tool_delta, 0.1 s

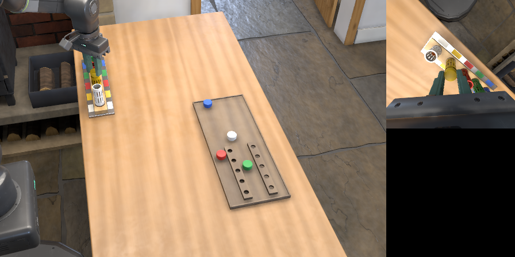R -301 927 1178, 0 100 0, -87 0 50, 25. Base. Camera 1040, 0 71 71, 100 0 0

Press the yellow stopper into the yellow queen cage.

R500500505500500500476 B500500500
